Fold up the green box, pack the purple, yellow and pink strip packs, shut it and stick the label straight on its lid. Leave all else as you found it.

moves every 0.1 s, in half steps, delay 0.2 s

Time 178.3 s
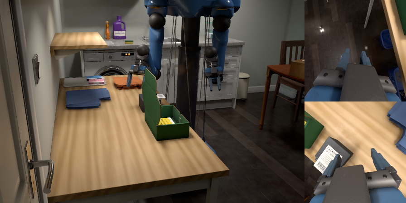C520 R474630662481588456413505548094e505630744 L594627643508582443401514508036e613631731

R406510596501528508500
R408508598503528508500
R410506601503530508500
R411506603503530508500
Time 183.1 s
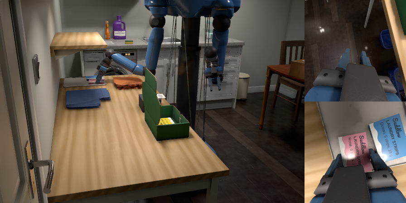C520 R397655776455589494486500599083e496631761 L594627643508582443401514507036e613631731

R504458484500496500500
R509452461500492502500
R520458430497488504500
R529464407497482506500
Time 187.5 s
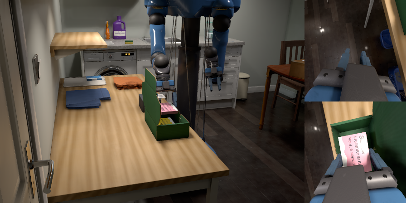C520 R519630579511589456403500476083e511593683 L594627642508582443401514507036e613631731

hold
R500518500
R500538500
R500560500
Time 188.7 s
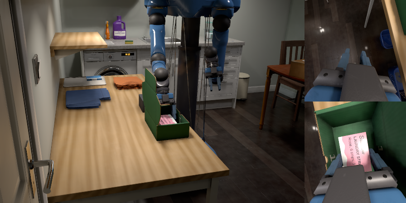C520 R519647579511589456403500476083e511594685 L594627643508582443401514507036e613631731

hold
hold
hold
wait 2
R500498500
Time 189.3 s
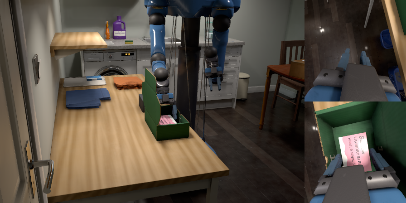C520 R519647579511589456403500476094e511594685 L594627643508582443401514507036e613631731

R500486500
R500468502
R501448508
R502436518500496500500
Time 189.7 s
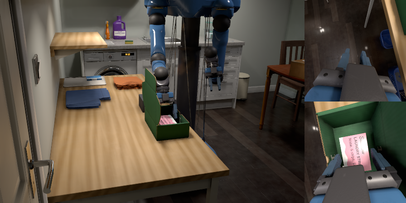C520 R519645579511589456403500476094e511594685 L594627642508582443401514507036e613631731

R502440545500490500500
R502456575500486500500
R500472603500484498500
R497482623501482496500
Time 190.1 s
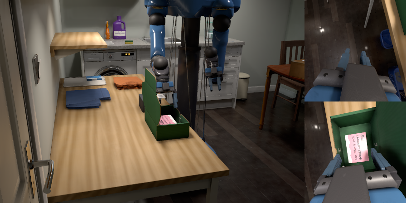C520 R519633586513589456404500471094e511598688 L594627642508582443401514507036e613631731

R490490630501480494500
R480494629501478494500
R458498617499476496500
R438500602496474497500
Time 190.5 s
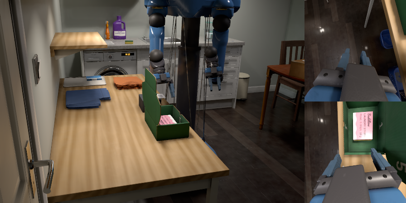C520 R518628612521588458409502458094e508614704 L594627643508582443401514508036e613631731

R413504577494472497500
R394506550492472499500
R384506520492474501500
R389506501492476501500
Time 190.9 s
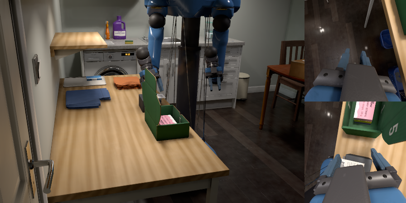C520 R502628632531586459419502441094e501622719 L594627643508582443401514508036e613631731

R416502493494482501500
R446500493496488501500
R474498496
hold
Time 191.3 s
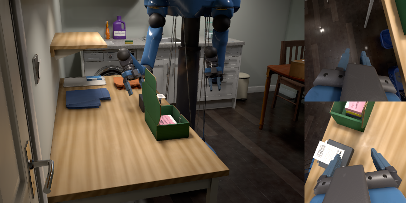C520 R481629632538584460429498429094e490620718 L593627642508582443401514508036e613631731

R500500500
hold
hold
hold
B500501499
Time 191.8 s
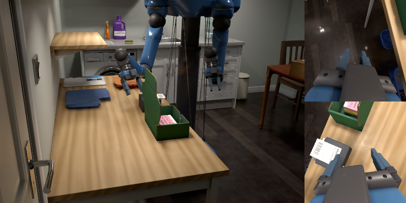C520 R479629632538584460430497428094e489619717 L594627643508582443401514507036e613631731

B501505495
B503512489
B505519483
B507525478
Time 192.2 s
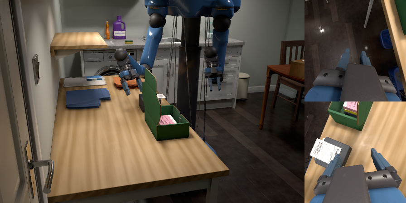C520 R479629632537583459430497429094e489619717 L593627642507582443401515508036e613631730

B509530473
B510536468
B512541463
B513545458
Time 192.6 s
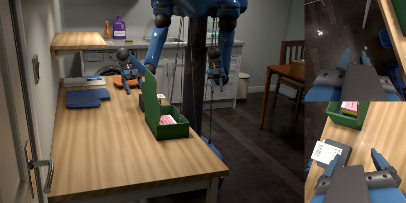C520 R480629633534583457425497434094e495619717 L595627634503582443402514516036e620631722

B515549454
B516554450
B518558447
B519561444
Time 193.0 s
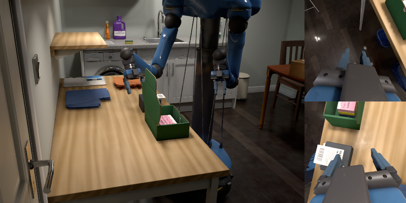C520 R482629635528583453417497445094e508619717 L596627621495582443405515528036e632631706

B520563441
B521566439
B521567438
B522568437
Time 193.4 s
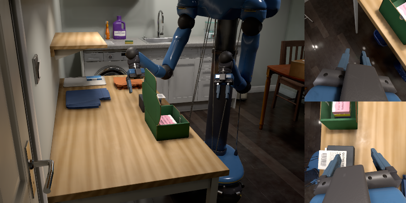C520 R485629637520583449408497460094e524619713 L594627603485582445412514545036e645631681

B522568436
B522569436
B521569436
B521568437
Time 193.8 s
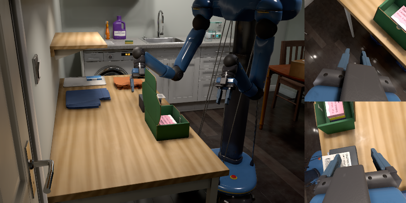C520 R488629638509584446402497479094e541619705 L589627584475582449422514561036e653631651

B521566439
B520563441
B519561443
B518558446
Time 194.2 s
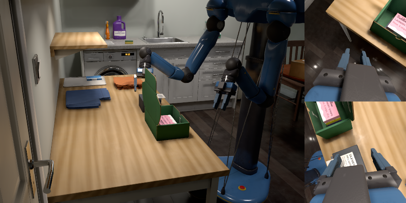C520 R492629639499584445400497498094e556619695 L581627566466582454435514575036e656631620

B517555450
B515550454
B513546457
B512541462
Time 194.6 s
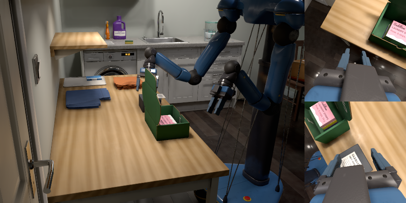C520 R494629639490584446401497514094e568619683 L570627553459582460448514584036e654631593

B510536467
B508531472
B507525477
B505519482
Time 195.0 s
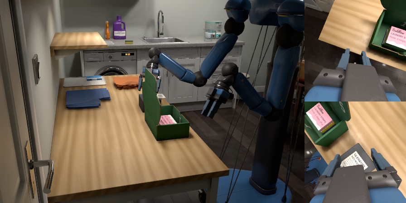C520 R496629639484584448403497525094e574619674 L562627545455582465457514589036e649631574

B503513488
B502507494
hold
hold
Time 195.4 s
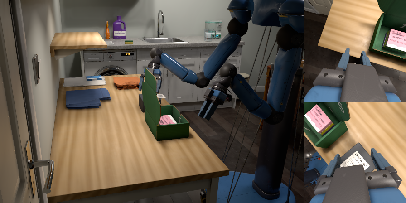C520 R497629639481584448405497530094e578619670 L559627542453582468462514591036e646631565

hold
R500498500500500502500
hold
hold
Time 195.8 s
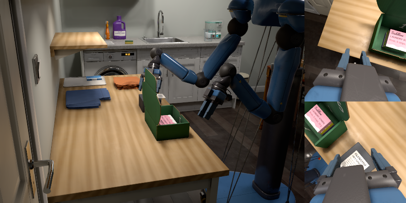C520 R497629639481583448405497530094e577619669 L558627542453582467462515591036e646631565

hold
hold
hold
R500492500e500492500 L500492500e500492500
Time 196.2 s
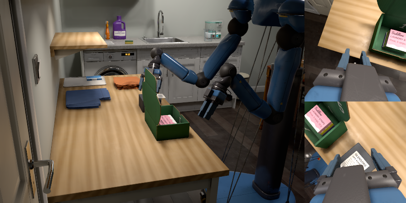C520 R497629639481583448405496530094e578619669 L559627542453582467462514591036e646631565

R500478500e500480500 L500478500e500480500
R500464500e500466500 L500466500e500466500
R502454500e498458500 L502456500e496460499
R502448500e496456499 L502448500e492458499
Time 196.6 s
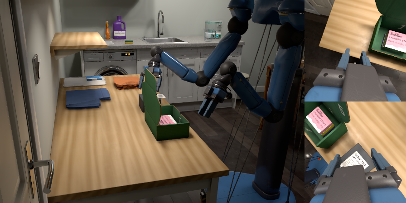C520 R497626639481583448405496530094e578617669 L558624542453582467462514591036e646629565

R500450500e496458499 L500450500e492458499
R500456500e498458500 L500456500e498460500
R500462500e500460500 L500460500e500460500
R500462500e502460500 L500462500e502460500
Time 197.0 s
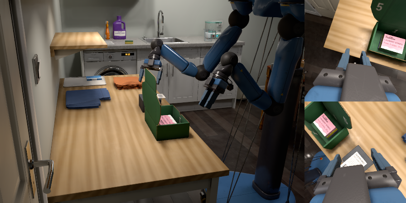C520 R497615639481583448405496530094e577608669 L559613542453582467462514591036e645620565

R500462500e502460500 L500462500e502460500
R500460500e500460500 L502460500e502460500
R502460500e500460500 L502460500e502460500
R500460500e502460500 L500462500e502460500
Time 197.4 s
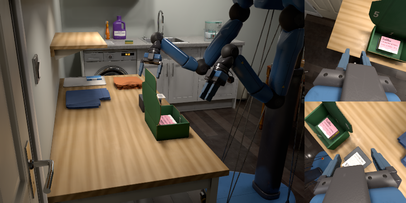C520 R497606639481583448405496530094e577599669 L558604542453582467462514591036e645612565

R500462500e502460500 L500462500e502460500
R500468500e504462501 L500468500e508460501
R500482500e506474501 L500482500e510470501
hold
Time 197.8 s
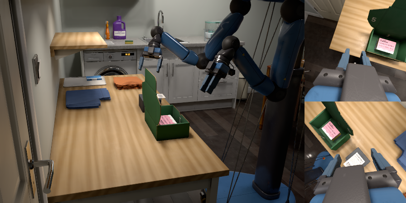C520 R497598639481583448405496530094e577590669 L559596542453582467462514591036e645603565

hold
hold
hold
hold
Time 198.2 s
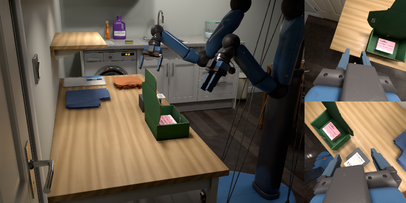C520 R497597639481583448405496530094e578587669 L559595542453582467462514591036e646599565

R501502494500496500500 L483504494500512498540
R498506488500488502500 L462510485499526494540
R493514479498480502500 L431522474499544490540
R490522470498474502500 L408532465500562488540
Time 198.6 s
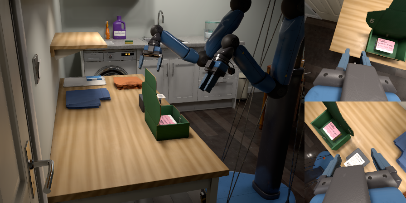C520 R497597638482583448404496527094e578587669 L556596541452583470468515594036e645599565

R490526466497470504500 L397534460501576490539
R491524464497468506500 L397534460505582493500
R491522464495468505500 L410530463508584497500
R492522467495470505500 L423526469510584501500
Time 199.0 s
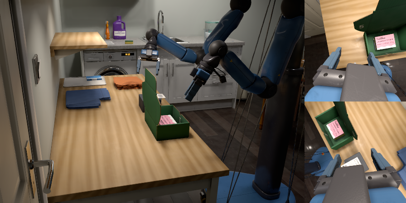C520 R495602632491582443400494507094e574585668 L536603534451587495517515597091e631597559

R494522469495470505500 L438520477511584506500
R494520471493472505500 L452514485513584508500
R495514479495480505500 L467508491513580510500
R496508487497488504500 L478502495511574512500
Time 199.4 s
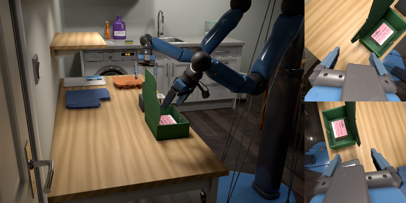C520 R493607624502580439402490484094e570582666 L520608527459585532572509569094e612588545

R499502494498494502500 L490500499509556511500
L498498502507536509500
L502498502503516505500
hold
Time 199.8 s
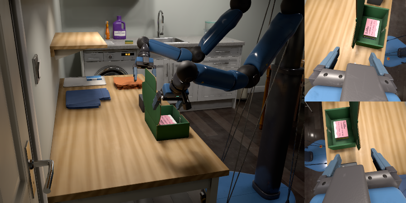C520 R492609622506578438404488476094e567580665 L516609526474579556595511528094e600577535

hold
R500500500 L500500500
R499504496500500500460 L498504502500500500460
R498524482500498498460 L492524517500500498460
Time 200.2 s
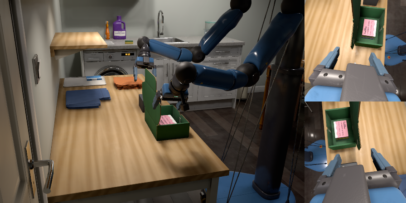C520 R492609622505578438404488476094e567580665 L516609527475578558596512524094e598575533

R499544466501498496460 L487544533499500496460
R499550460 L485552536
R501542466502500500460 L486544530500500498460
R503524480502500500460 L494526517500500500460
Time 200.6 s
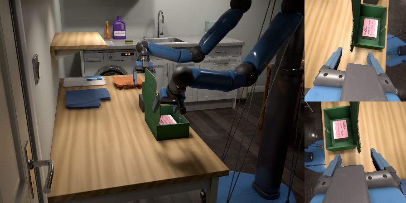C520 R492616617508578438404490475084e566579663 L514615531477579557596511524072e597576535

R503506494500500500460 L499506506500500502460
R502498500500500500460 L502498500500500500465
R504498503500506500460 L504498501500494500500
R512502502498528502470 L513502506502472502500
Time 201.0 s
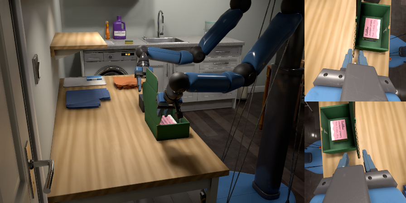C520 R492620613508578438404490475037e567579661 L512620534477579558597511524014e597576537

R526504504494552501500 L523504509505446505500
R540508499490574501500 L534506519507426507500
R545508492488586502500 L537506527509414509500
R547510484485588504500 L534508535511412512500
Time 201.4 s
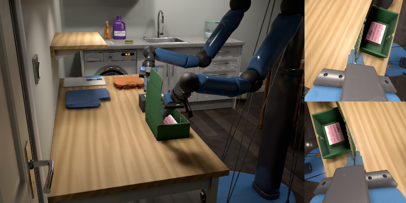C520 R496620614490577437401489502006e576586662 L516621535461577551586511550006e606584541

R541512479485586506500 L525510538512416514500
R536512477483580508500 L519510537512422514500
R528512476483568508500 L513510534512432514500
R521512477485558508500 L508510531510440514500
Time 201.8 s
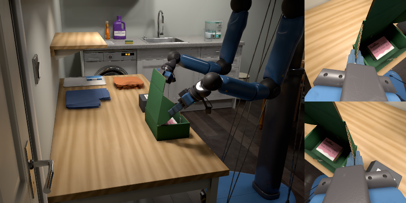C520 R505622611449569449423489563006e606597665 L523622542430569519537511592006e633597558

R519512478485556508500 L506512529510446515500
R517514478482550512500 L506514527509452519500
R517516480482544516500 L507516525509458521500
R516518484481538518500 L507518523509462525500
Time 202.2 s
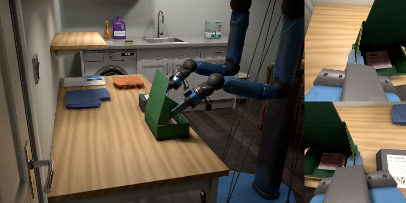C520 R510624607426560470459495591006e620599667 L525624548420559490492505600006e649599565

R514520490483526524500 L508522517504472531500
R513522494486514530500 L509524511500486532500
R512522500490504531500 L511524506494498529500
R510520503494496529500 L510522503490504527500
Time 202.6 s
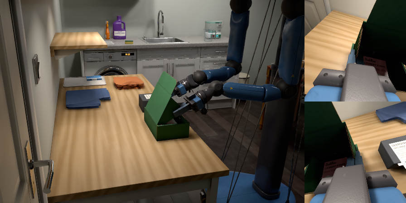C520 R513628604411543483483504598006e623599669 L527628552414542472467497594006e656599565

R507518505501492524500 L508520501489508521500
R503514506504490519500 L506516499490510515500
R501508504503492510500 L504510499493508507500
R502502502502498502500 L502506500
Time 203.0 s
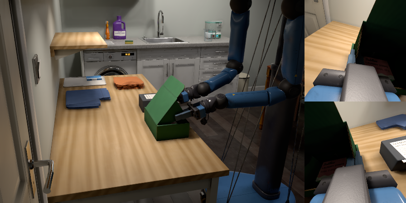C520 R515632605405523479479503598006e626599672 L529632552407523473472498596006e661599565

R500500500
hold
R500500500500500500540
R500500500500500500540
R500500500500500500540
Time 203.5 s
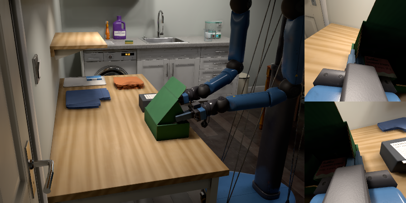C520 R516633605405521477476501597006e626599672 L529633552405520475474499597006e661599565

R500500500500500500534
hold
hold
hold
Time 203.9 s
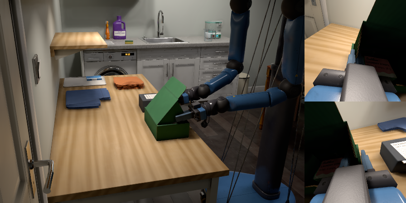C520 R516633605405520476476501597043e626599672 L529633552405520475474499597006e661599565

R512496504
R527492508
R547482512506502499500
R563466515512506500500
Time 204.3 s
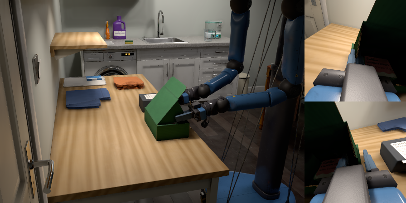C520 R516633605405520477476501597048e627599673 L529633552405520475474499597006e661599565

R564442517527510498500
R554420516543514494500
R543406508552512487500
R536398503555506479500
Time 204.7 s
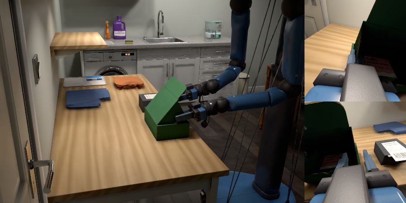C520 R529625609404524483480491598048e632598681 L529633552405520475474499597006e661599565

R525394491556494475500
R515396482554482473500
R490400470550472475500
R465408461547464480500
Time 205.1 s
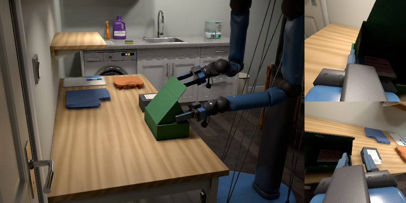C520 R537603609408540498479455587048e628599678 L529633552405520475474499597006e661599565

R444430454549458480500
R430456452551454479500
R434486455550450473500
R445512460549448464500
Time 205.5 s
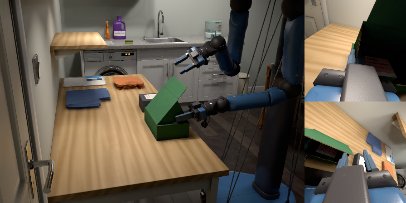C520 R531585601417556494451434556048e616598659 L529633552405520475474499597006e661599565

R460530464544448460500
R474538466538448459500
R483534474527454465500
R492524483517466476500
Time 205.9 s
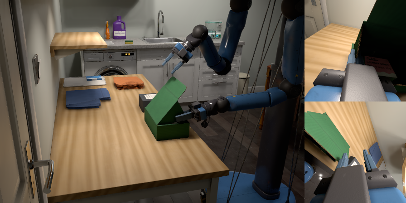C520 R519586592438578490421438507048e598591643 L529633552405520475474499597006e661599565

R513526496508482487500
R536536505
R541540510
R533536509500500500500
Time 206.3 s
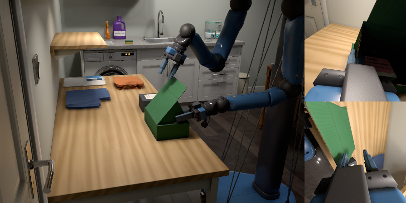C520 R518593588457590489413456477048e590587639 L529633552405520475474499597006e661599565

R523540507
R516548504503500496500
R504554501503500494500
R494556499501502494500
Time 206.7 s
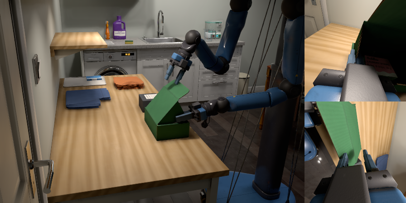C520 R525601590458590488413456477048e597592644 L529633552405520475474499597006e661599565

R484552498501502494500
R476544495501500496500
R471532492497500510500
R467524491493500525500
